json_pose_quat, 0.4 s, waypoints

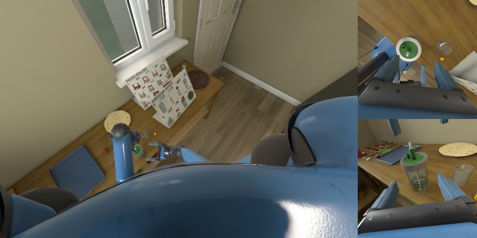R 326 141 100, 25 93 -27, 97 -26 -1, 94. L 367 202 202, 2 0 -100, 92 -40 2, 82. Base. Camera 91 -15 956, 45 -10 -89, -22 -98 0
{"right": {"position": [0.326, 0.141, 0.100], "rotation": [0.368, -0.635, -0.483, -0.476], "gripper": 0.094}, "left": {"position": [0.367, 0.202, 0.202], "rotation": [0.007, 0.835, 0.550, 0.009], "gripper": 0.082}, "base": [0.000, 0.000, 0.000]}

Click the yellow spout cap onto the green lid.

{"right": {"position": [0.313, 0.083, 0.150], "rotation": [0.297, -0.707, -0.484, -0.421]}, "left": {"position": [0.428, 0.158, 0.212], "rotation": [0.026, 0.811, 0.583, 0.024], "gripper": 0.036}}
